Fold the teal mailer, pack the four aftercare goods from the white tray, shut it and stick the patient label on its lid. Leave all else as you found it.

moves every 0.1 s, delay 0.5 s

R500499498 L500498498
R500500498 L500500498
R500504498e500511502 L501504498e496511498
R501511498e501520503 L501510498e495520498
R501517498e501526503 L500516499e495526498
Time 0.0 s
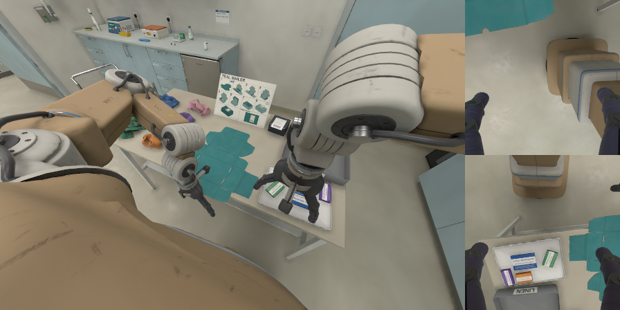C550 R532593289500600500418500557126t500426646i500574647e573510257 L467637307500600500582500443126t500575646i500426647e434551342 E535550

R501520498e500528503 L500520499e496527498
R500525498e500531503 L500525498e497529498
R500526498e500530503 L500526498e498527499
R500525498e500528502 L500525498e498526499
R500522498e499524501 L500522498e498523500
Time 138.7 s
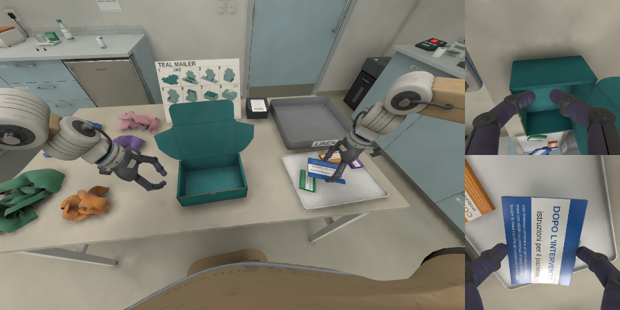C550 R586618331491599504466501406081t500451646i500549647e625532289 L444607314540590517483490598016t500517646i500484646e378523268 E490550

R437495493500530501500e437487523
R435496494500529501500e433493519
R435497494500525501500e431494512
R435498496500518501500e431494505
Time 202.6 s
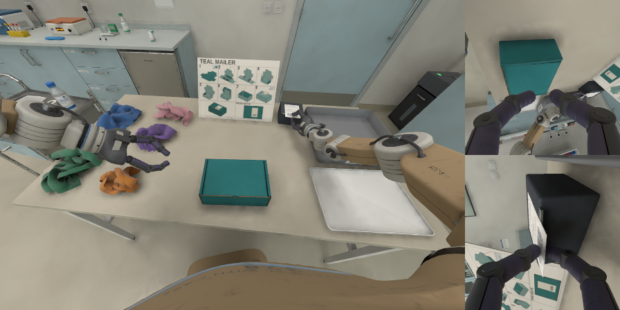C550 R579621412483524596495597475002t500491647i500510647e598568302 L451589320564573525485479597015t500516646i500484647e370533259 E490550

Rt500509497i500491496
R500497498t500508497 L501499500
R499489497 L505502510
R499480494 L511505523
R498470488497500501500 L519509539
R497464480494500501500 L524512550501499500500
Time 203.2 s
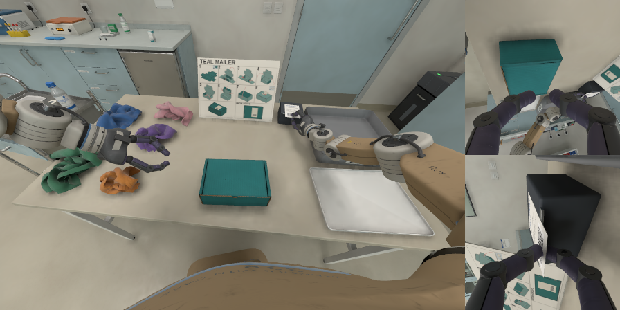C550 R579621412484524596495597475000t500493646i500506646e598568302 L451589320564573525485479597015t500516646i500484647e370533259 E490550

R493457473491499502500e536453489 L527514556
R488457467490498502500e532456485 L526513554501498500500
R476461462491497501500e525466484 L521511545
R464470460494495501500e513478491 L515508532
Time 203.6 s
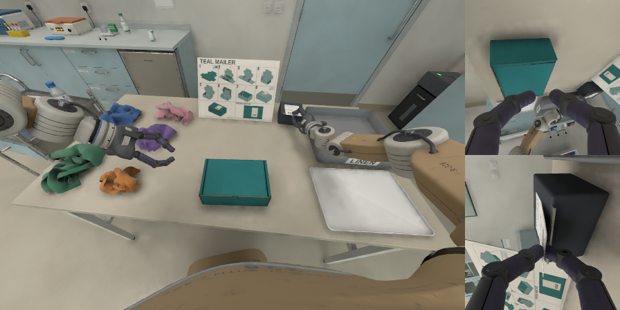C551 R578617411484525595495596474000t500494646i500507647e601564302 L454591327564573525486480597015t500516646i500484647e374533263 E490550

R454482461497494501500 L507503516
R448491462499493500500
R446495463499493500500
R446496463500493500500
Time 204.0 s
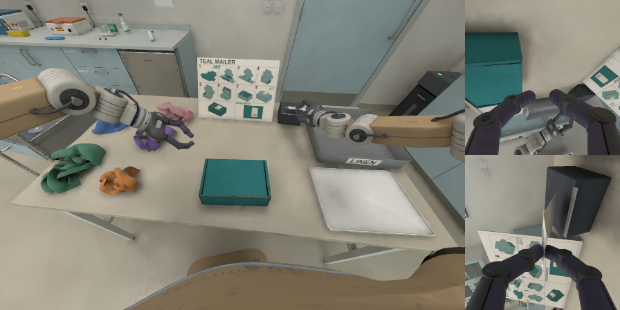C551 R573599397482537591493592461000t500494646i500507647e618543295 L465597351564573525485480597015t500516646i500484647e396536283 E490550

R446496463500493500500e482502515
R446496463500493500500e479500517
R447495464500493500500e474500519
R447496464500493500500
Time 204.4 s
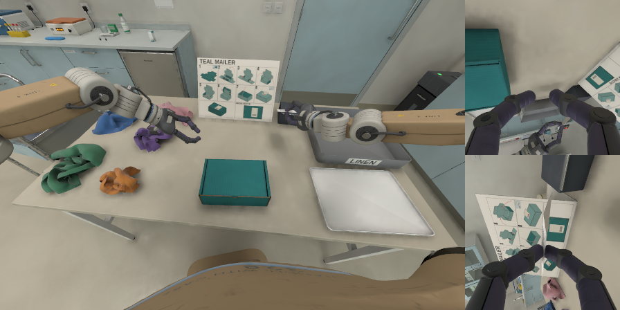C550 R552595382473540588497591458000t500494646i500507647e618541296 L467598356564573526484479597015t500516646i500484647e401537285 E490550

R446496463500493500500
R446497462500493500500
R446496463500493500500
R449496465500493500500
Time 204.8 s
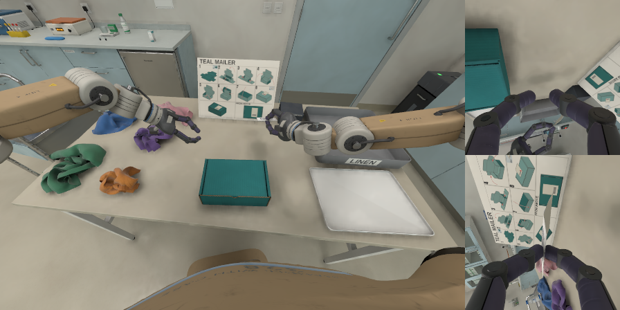C550 R533594369466540585500591458000t500494646i500507647e613541300 L468598356564572526484479596015t500516646i500484647e401537285 E490550

R459497471500494500500
R470497478500496501500
R484497488
R494498495500499500500
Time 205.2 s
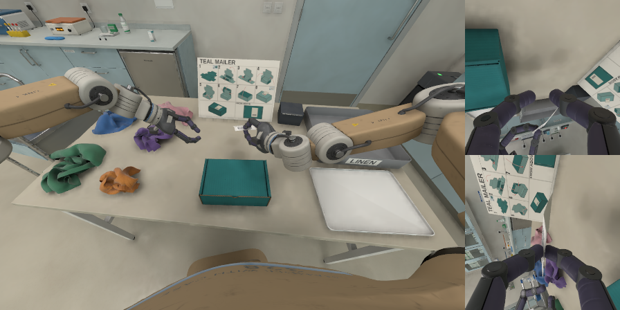C550 R510593354458540582504591458000t500494646i500507647e600543308 L468598356564572526484479596015t500516646i500484647e401537285 E490550

hold
hold
hold
hold
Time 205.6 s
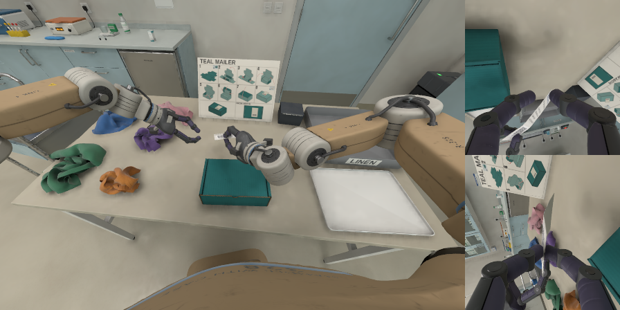C550 R494592343452540578507591458000t500494646i500507647e586552312 L468598356564572526484479596015t500516646i500484647e401537285 E490550

B497502496
B487508482
B474516463
B463523447
B460526443
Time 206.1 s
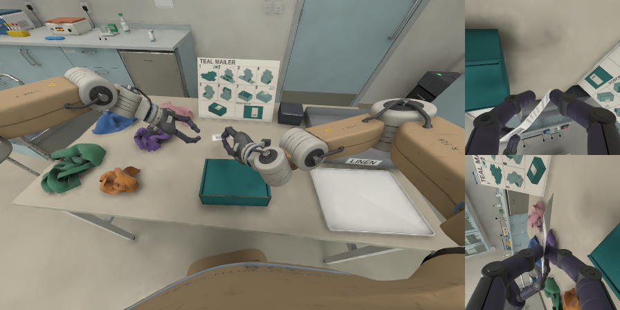C550 R494592343452540578507591458000t500494646i500507647e586552312 L468598356564572526484479596015t500516646i500484647e401537285 E490550

L499499498 B462524446
B470518458
B484509477
hold
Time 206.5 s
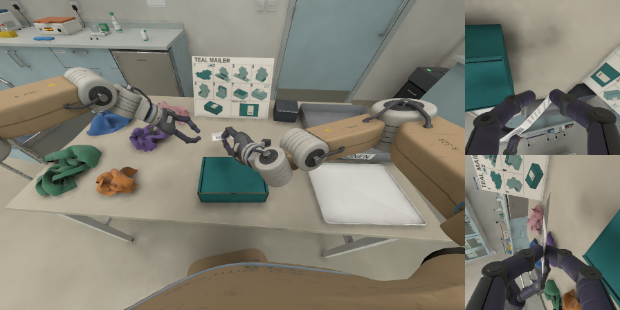C551 R494592342452540578507590458000t500494646i500507647e587552306 L468598355564573526484479596015t500516646i500484647e401536283 E490550

hold
hold
hold
hold
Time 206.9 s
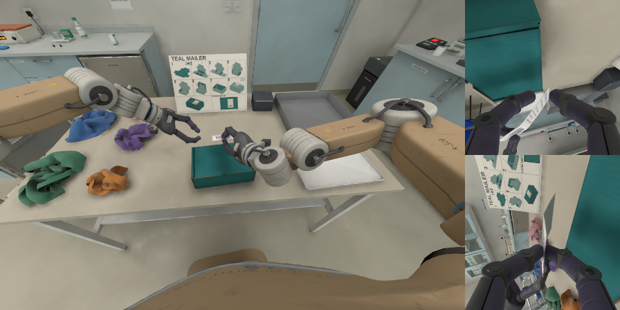C550 R494591344452540578507591459000t500494646i500507647e586552313 L468598357564572527484479596015t500516646i500484647e402537287 E490550

hold
hold
hold
hold
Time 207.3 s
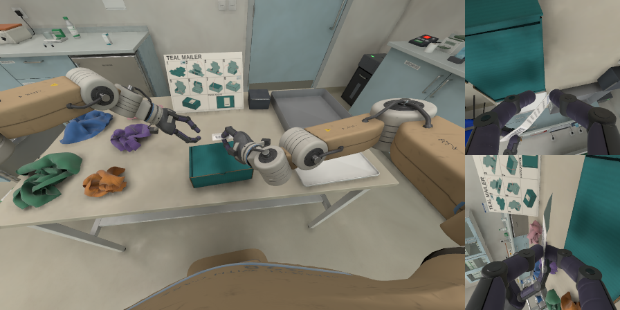C551 R494592343452540578507590458000t500494646i500507647e586552311 L468599356564573526484479597015t500516646i500484647e402537285 E490550

hold
R499509500
R498519502499500500500
R499522504497500499500
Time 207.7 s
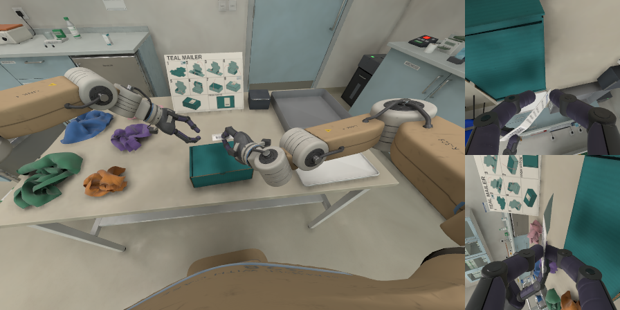C550 R494592343452540578507591458000t500494646i500507647e586552312 L468598356564572526484479596015t500516646i500484647e401537285 E490550

R500523500495500499500 L501500499
R502521494493500499500 L510503500
R502516489491500499500 L521508501
R503513488489500498500 L530514502
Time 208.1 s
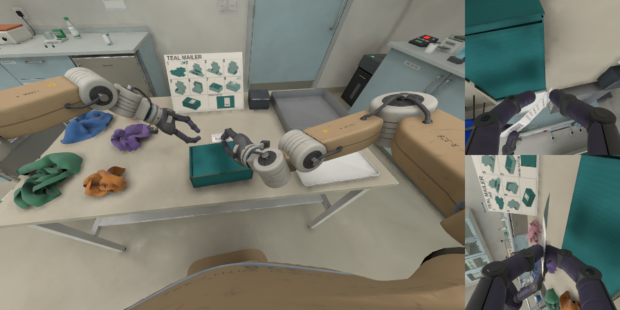C550 R494594343452540578507591458000t500494646i500507647e584550313 L468598356564572526484479596015t500516646i500484647e401537285 E490550

R503512489488500498500 L535518503500499500500
R503512491487500497500 L533519503
R502512492486500497500 L529520503
R501510494487500497500 L521519502
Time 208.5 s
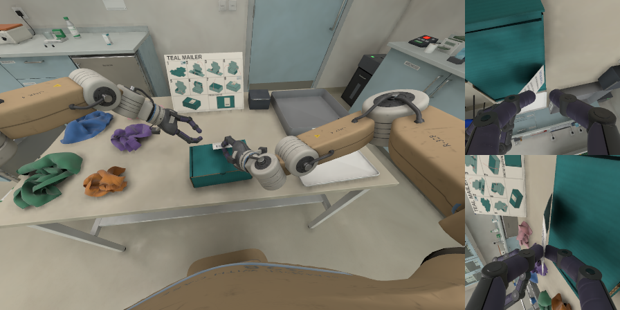C550 R494604343452547574508587451000t500494646i500507647e582549313 L470599356564572526484479596015t500516646i500484647e403537286 E490550

R501508495489500497500 L516519501
R501503497493500498500 L509516499
L503511499
L499510498
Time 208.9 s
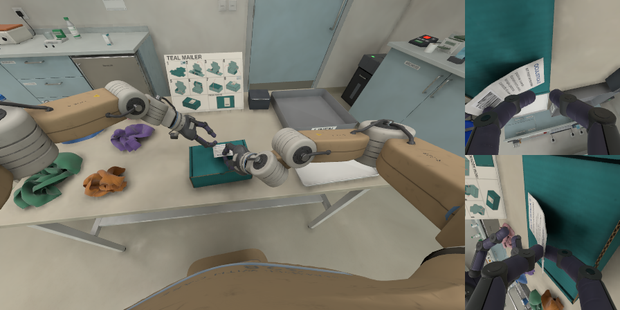C550 R494610338454562563511575434000t500494646i500507647e583565309 L485609358564573526483479596015t500516646i500484647e416544290 E490550

L498510498
hold
L497508500500499502500
Li500495503
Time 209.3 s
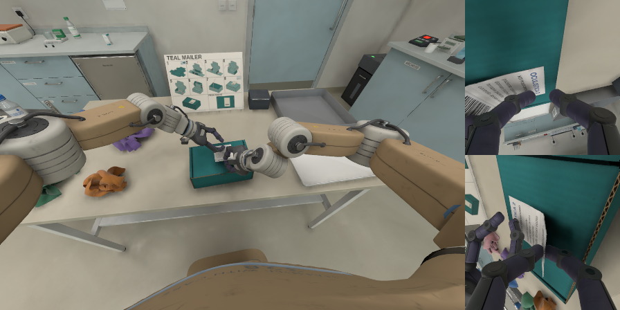C551 R495613337455570556512567427000t500494646i500507647e580564309 L490615359564572527483479596015t500516646i500485646e422548290 E490550

Li500494504
Li500493505
hold
Rt500505498i500493496 Li500492505
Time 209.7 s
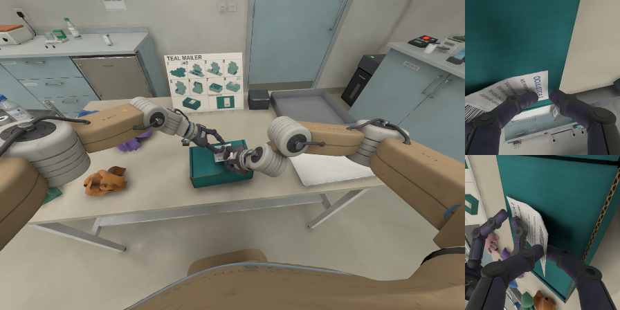C550 R495613338455570556513567427000t500494646i500507647e580564310 L490616360565572526483479596012t500516646i500487644e423549291 E490550

Rt500502499i500497499 Li500491505
Rt500499500i500501500 Li500490506
Rt500497500i500503500
Rt500495500i500505500 Li500489506
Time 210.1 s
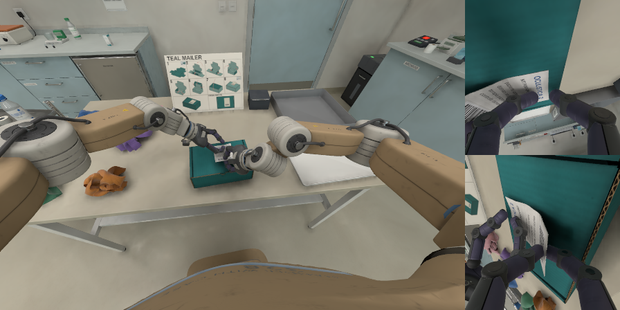C550 R495613338455570556513567427000t500494646i500507647e580564310 L490616360564572527483479596012t500516646i500487644e423549291 E490550

Rt500491500i500508500 Li500488505
Rt500494500i500508500
Ri500507500 Li500487505
Ri500505499 Li500487505
